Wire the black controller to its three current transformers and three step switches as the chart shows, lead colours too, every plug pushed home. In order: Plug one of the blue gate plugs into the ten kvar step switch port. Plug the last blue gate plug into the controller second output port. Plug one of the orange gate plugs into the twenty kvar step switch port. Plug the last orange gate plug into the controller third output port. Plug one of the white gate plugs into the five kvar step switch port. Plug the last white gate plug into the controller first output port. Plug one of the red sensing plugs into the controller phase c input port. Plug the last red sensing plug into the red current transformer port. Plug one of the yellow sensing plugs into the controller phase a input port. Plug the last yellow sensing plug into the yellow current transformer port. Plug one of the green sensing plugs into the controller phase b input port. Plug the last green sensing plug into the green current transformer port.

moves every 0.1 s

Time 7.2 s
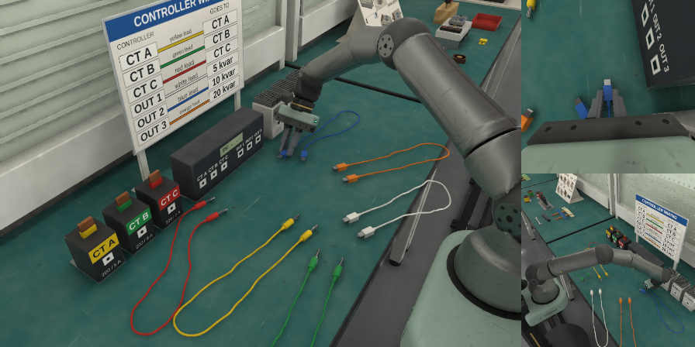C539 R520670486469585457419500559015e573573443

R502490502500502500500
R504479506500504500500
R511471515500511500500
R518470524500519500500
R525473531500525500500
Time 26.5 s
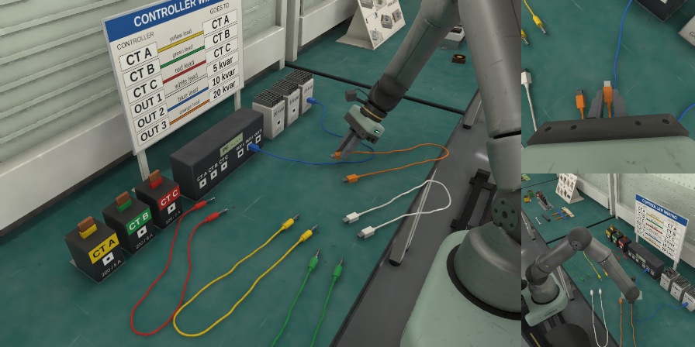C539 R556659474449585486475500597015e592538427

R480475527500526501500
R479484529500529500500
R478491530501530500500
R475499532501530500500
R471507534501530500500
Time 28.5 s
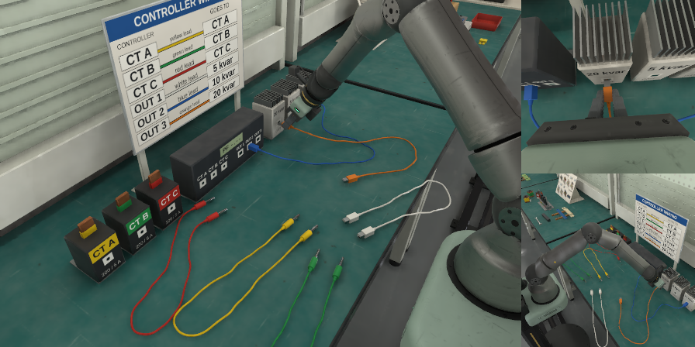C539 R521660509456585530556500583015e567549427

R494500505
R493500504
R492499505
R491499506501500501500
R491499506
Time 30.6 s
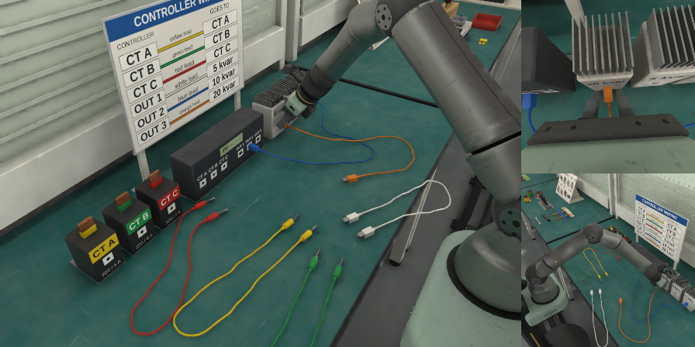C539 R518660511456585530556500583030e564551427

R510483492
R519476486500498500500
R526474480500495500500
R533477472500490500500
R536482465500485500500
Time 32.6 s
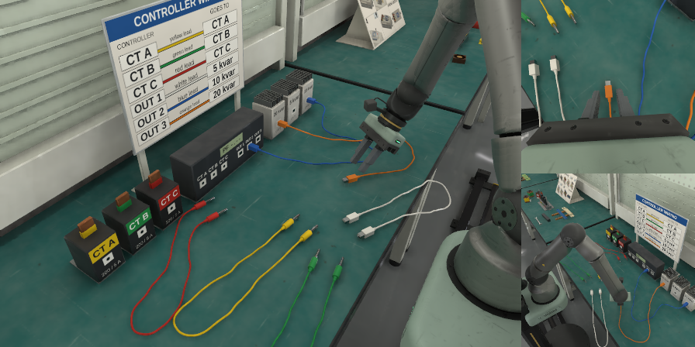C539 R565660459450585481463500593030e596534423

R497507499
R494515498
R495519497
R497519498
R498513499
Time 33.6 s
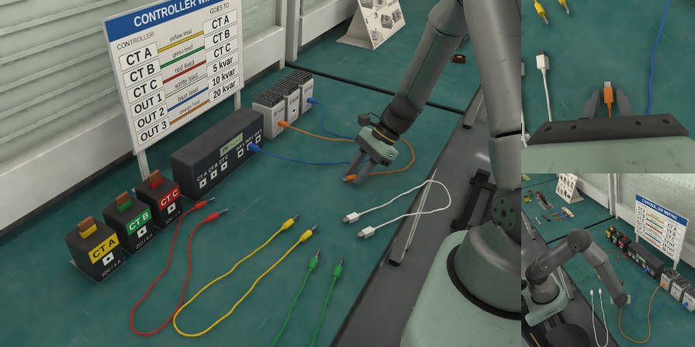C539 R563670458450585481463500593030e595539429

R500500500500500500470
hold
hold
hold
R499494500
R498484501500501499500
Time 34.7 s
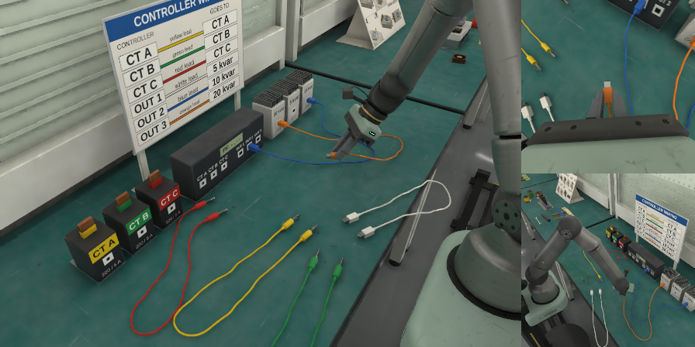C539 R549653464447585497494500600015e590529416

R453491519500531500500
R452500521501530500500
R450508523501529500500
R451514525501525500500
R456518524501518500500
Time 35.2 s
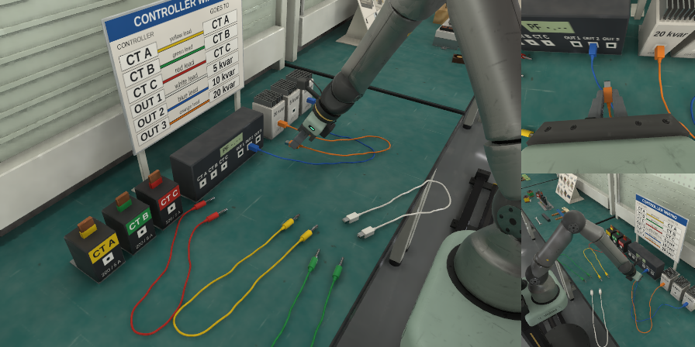C539 R522654476453585525547500588015e576532415

R464516522500511500500
R472511519500505500500
R481506513501502500500
R490503508
R496501504
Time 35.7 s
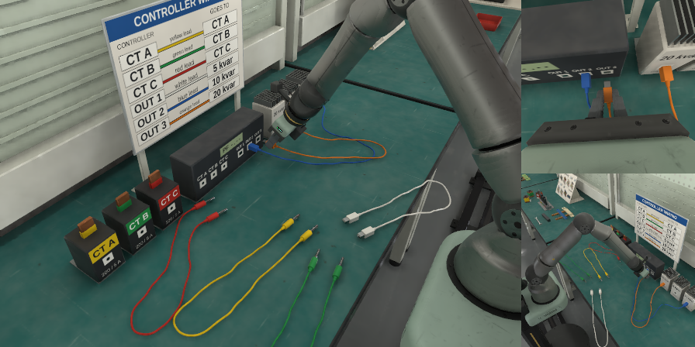C539 R509660484456585530556500583015e564540417

hold
hold
hold
R498500502
R495500504
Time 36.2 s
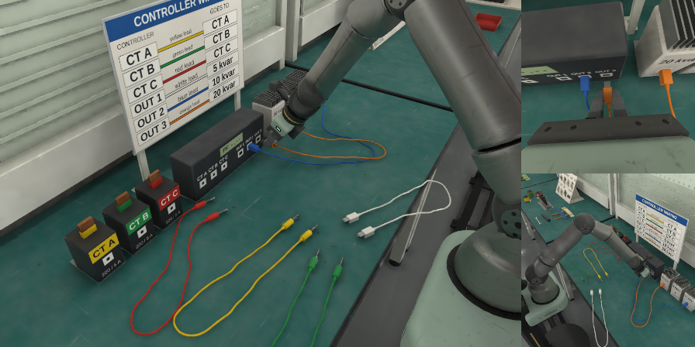C539 R508660485456585530556500583015e564541417

R493501504
R494500504
R495500504
R494500504
R493500504
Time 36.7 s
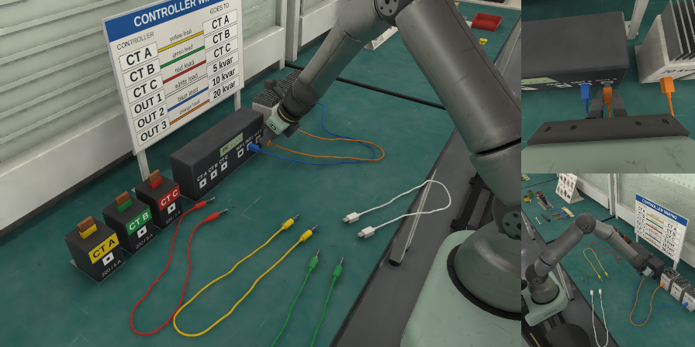C539 R505660487456585530556500583015e560543417

R491500505
R491500505
R492500505501500501500
R492500505
hold
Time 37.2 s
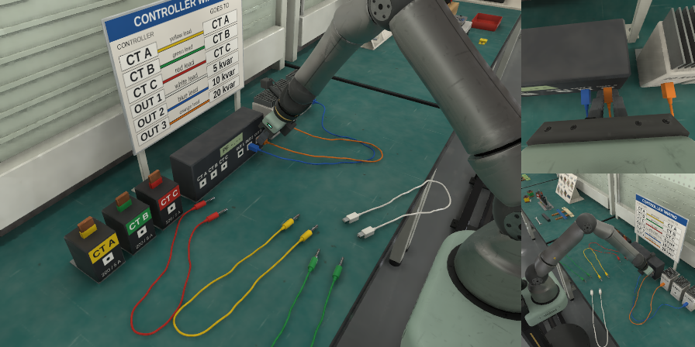C539 R503660489456585530556500583015e557544416

hold
R498500501
R500501499500500500500
R501501499
hold
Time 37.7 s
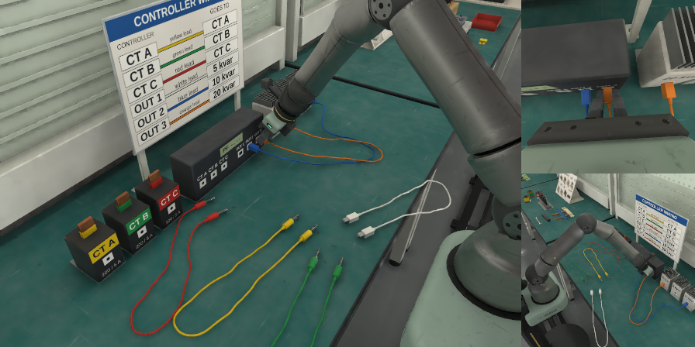C539 R503660489456585530556500583015e558544416

hold
R500501499500500500515
R500501500
hold
hold
hold
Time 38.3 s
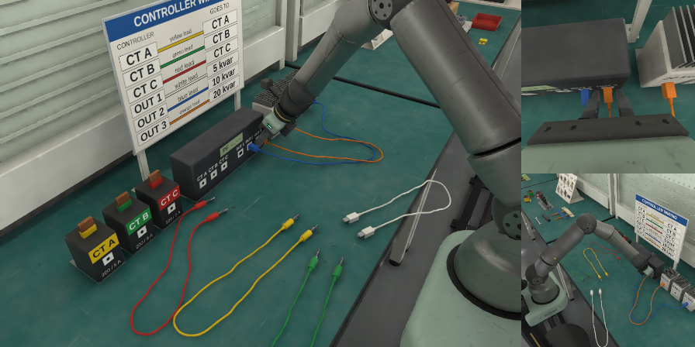C539 R503660489456585530556500583030e558544417

hold
hold
R505492496
R511483492
R520476485500498500500
R527474478500495500500
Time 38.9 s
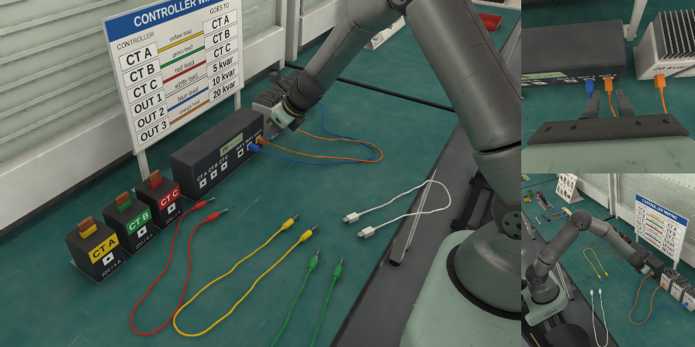C539 R509652483455585529554500584030e563537413

R533476470500490500500
R536481463499484500500
R538487459499480500500
R538492457499478500500
R537497455499476500500
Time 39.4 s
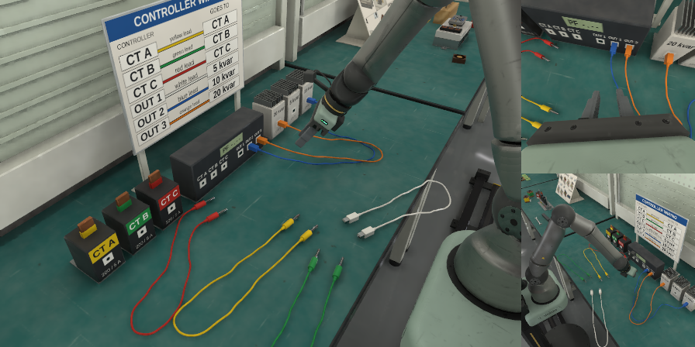C539 R529644462448585513524500597030e581523405

R537501454499474500500
R538505454499474500500
R538509454499474499500
R537513454500474499500
R535516455499474500500
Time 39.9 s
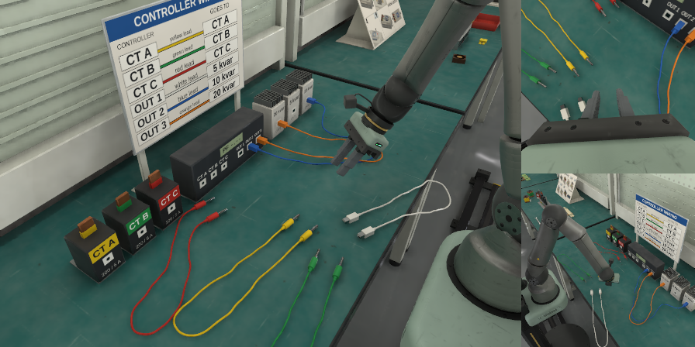C539 R550648437449585488475499597030e591519401

R531520459499477500500
R525523465499481500500
R516522475499487500500
R509520484499492499500
R504514492500496499500
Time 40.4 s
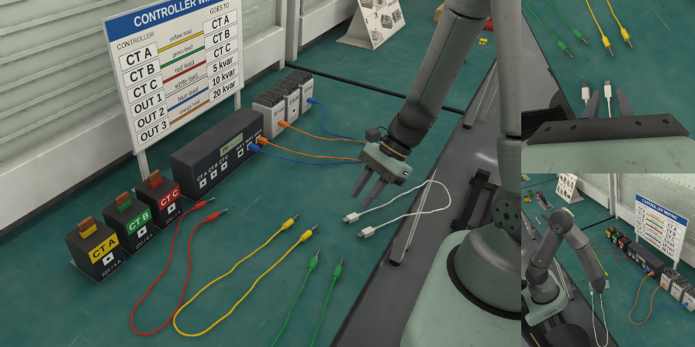C539 R560659422454585474451500587030e592523409

R500507497
R499503499
hold
hold
hold
R497507499
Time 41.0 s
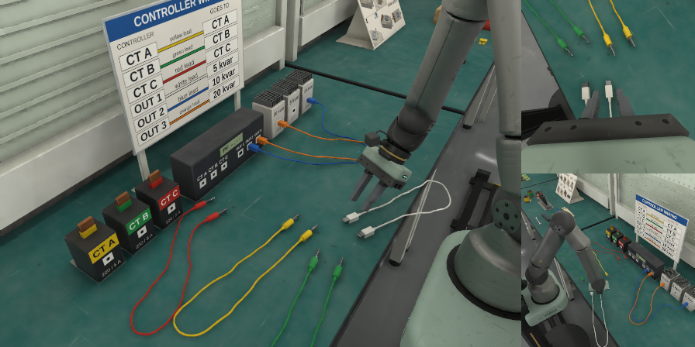C539 R560660422454585474450500587030e592524411

R495515497
R495519498
R497518498
R498513499
R500508500
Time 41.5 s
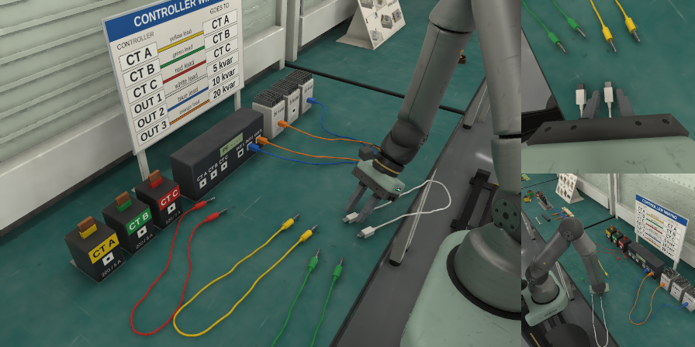C539 R557669421454585474450500587030e591531419

hold
R500501500
hold
hold
R500500500500501500470
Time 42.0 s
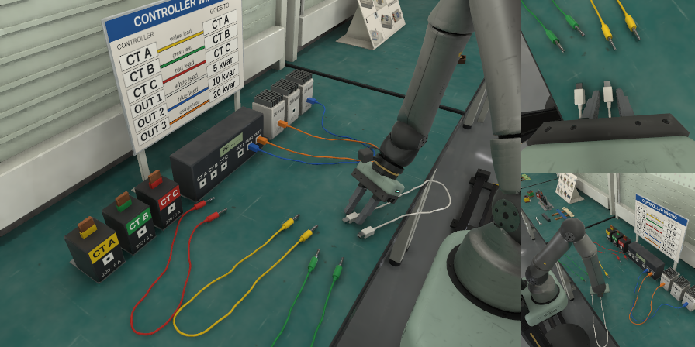C539 R557670421454585474450500587025e591531420

hold
hold
hold
R500498500
R500489503
R499480509500502500500
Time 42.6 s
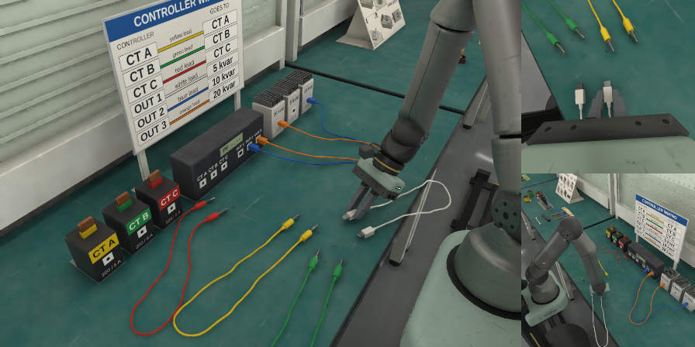C539 R557667422454585474451500587015e591530418

R499474523500507500500
R498472537499512500500
R497474549500515500500
R497478557500517500500
R497482561500519501500
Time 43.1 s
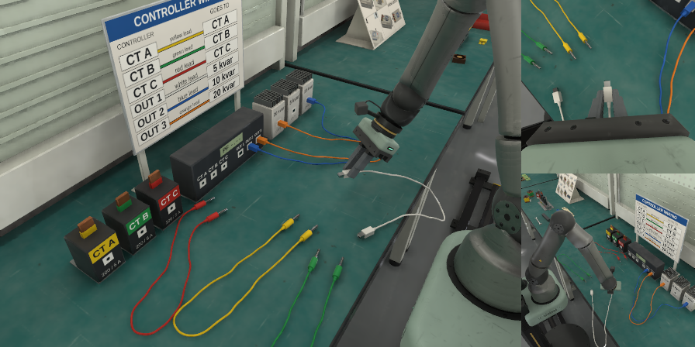C539 R556653447449585487476501597015e591524410

R496487562500520501500
R496490562501520500500
R496493562501520500500
R496496563501520500500
R495500564501520500500
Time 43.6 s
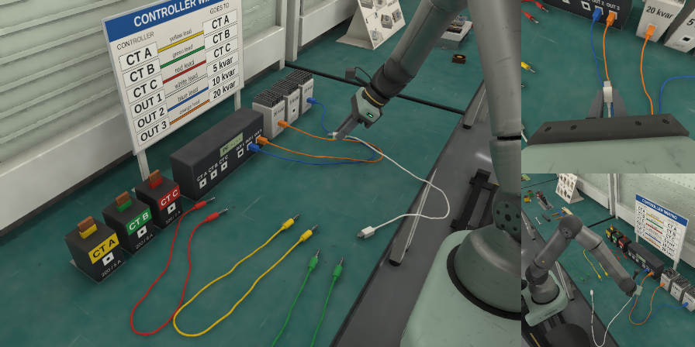C539 R554649481447585507514501599015e589530417

R494504564501520500500
R492507563501520500500
R489512560501520500500
R484516557501519500500
R478518549501515500500
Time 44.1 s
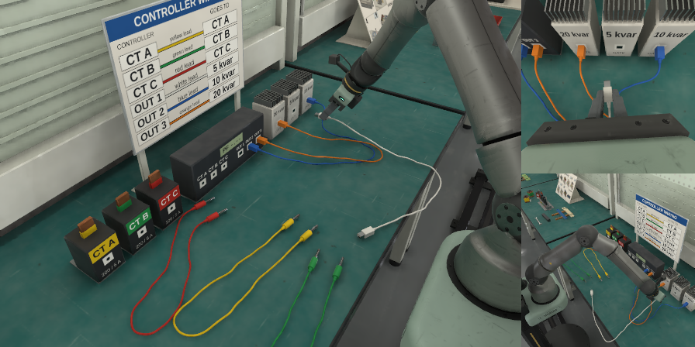C539 R548654514453585525548501588015e580544429

R475518538501512500500
R476514527501508500500
R478509518
R486505510500501500500
R493502504500501500500
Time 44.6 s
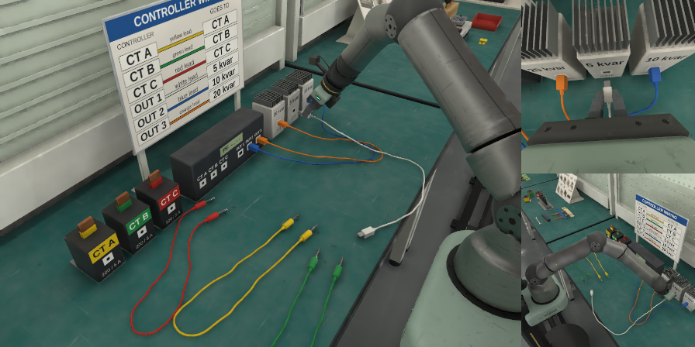C539 R537659526456585529556501583015e571557435

hold
hold
hold
R498501503
R495501505
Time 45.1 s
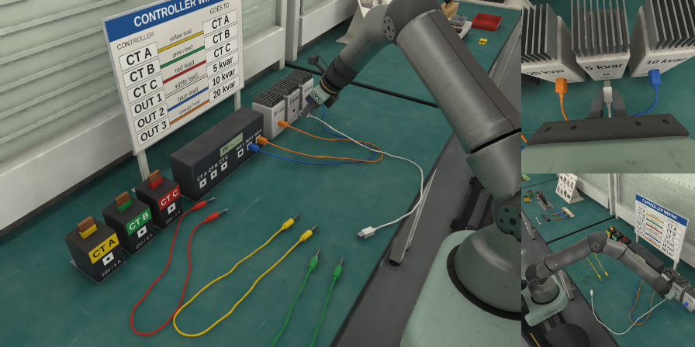C539 R536660527456585529556501583015e571558435

R493500505
R493500504
R493500504
R494500504
R493499504501500500500
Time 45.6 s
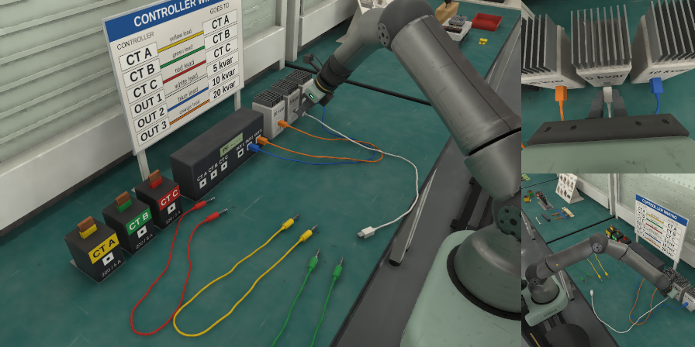C539 R533660529456585529556501583015e569561436

R492499506
R492499506
R491499506
hold
hold
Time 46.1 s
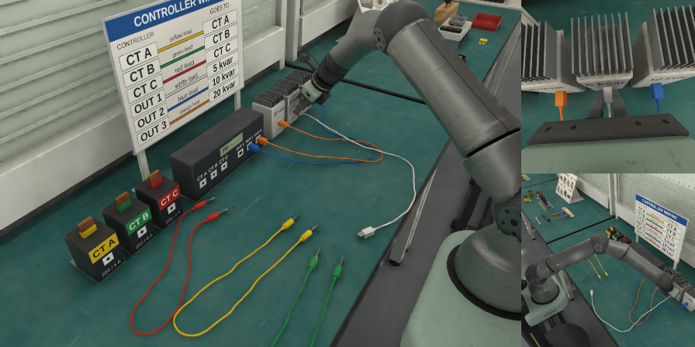C539 R531660530457585529556500583015e567563436

R495499504
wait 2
R498500502
R500500500501500501500
R501500500
hold
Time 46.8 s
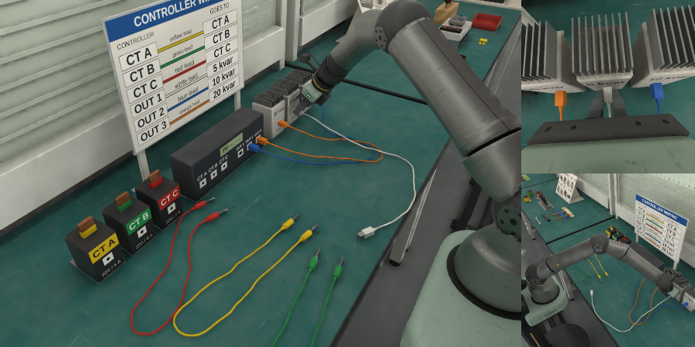C539 R531660530456585530556500583015e568562436

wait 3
R502500500
hold
hold
R501500500500500499515
hold
R500500500500500500500
hold
hold
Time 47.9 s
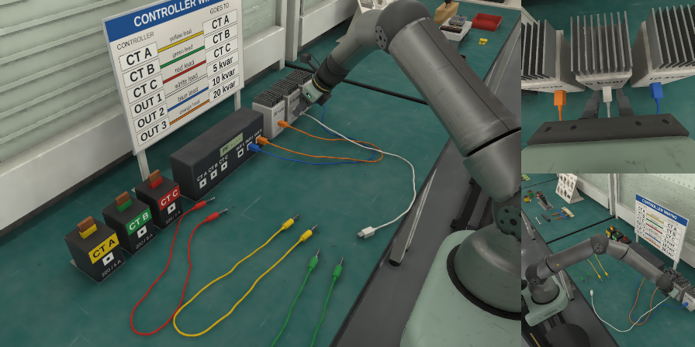C539 R531660530456585530556500583030e568562436

hold
hold
hold
R499500500
hold
R499500500
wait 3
R505491496500500500503
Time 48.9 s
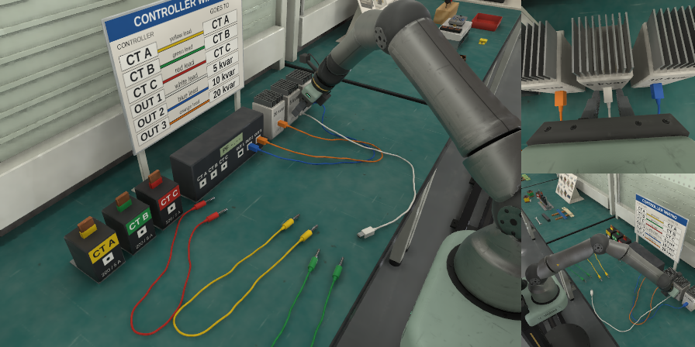C539 R531660530456585530556500583030e568563436

R512482491
R519475481500497500500
R524475469500494500500
R525477457500490500500
R523482447499486500500
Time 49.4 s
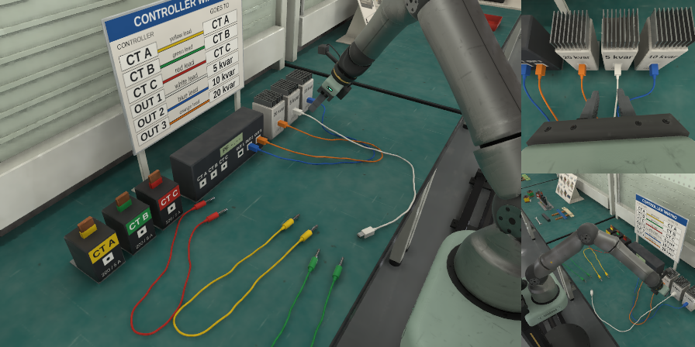C539 R543647513453585525546499589033e576545428

R520488442499482500500
R517491439499481500500
R515495437499480500500
R515498437499479500500
R515500437499479500500
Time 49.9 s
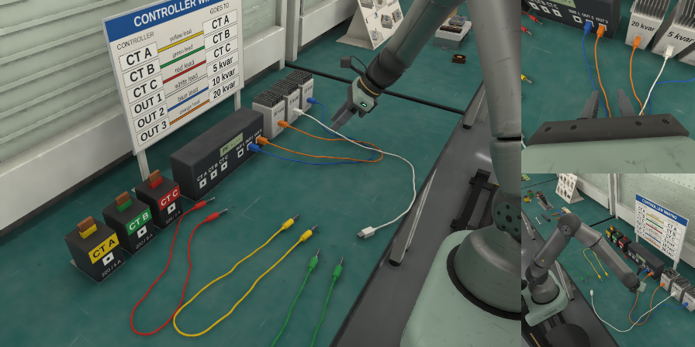C539 R552643480447585507512499599033e587528415

R515502436499479500500
R514504436499479500500
R514507437499479500500
R514509437499479500500
R514510437499479500500
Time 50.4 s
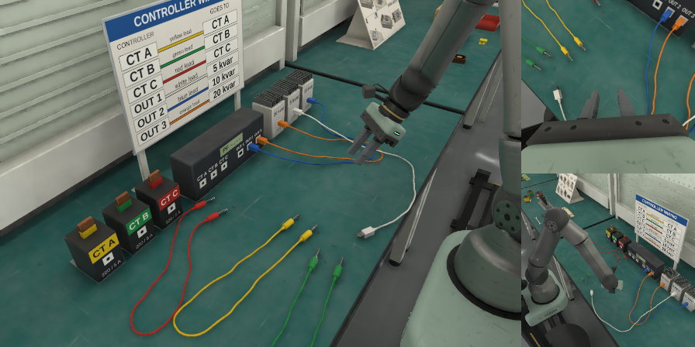C539 R560646445449585486473499596033e593521405

R513513437499479500500
R513516439499479499500
R511518445499481499500
R508519453499485500500
R505519465499489500500
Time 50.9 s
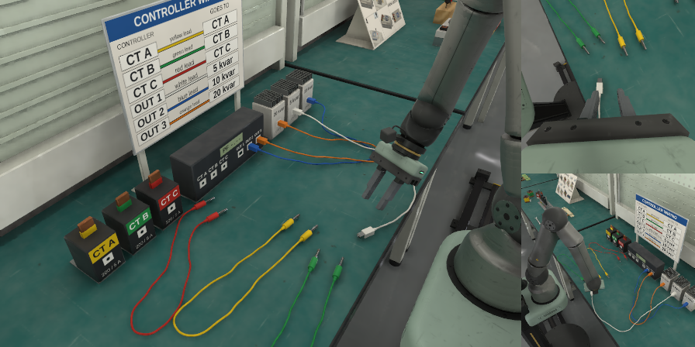C539 R566656415456585470443500582033e594520404

R503517477500493500500
R501513488500496500500
R500507496
R499503499
hold
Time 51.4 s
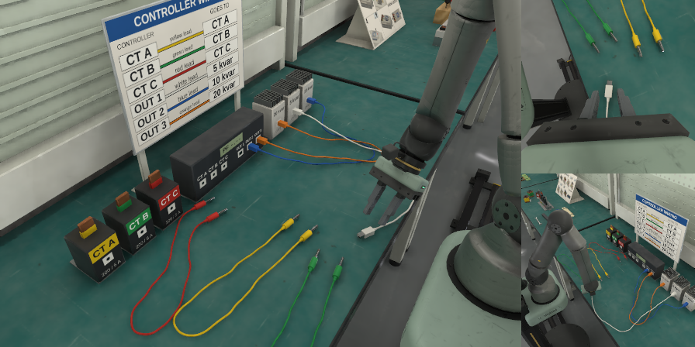C539 R566660411458585467439500579033e593523409

hold
hold
R497507498
R495515496500501500500
R496519497
R498518498
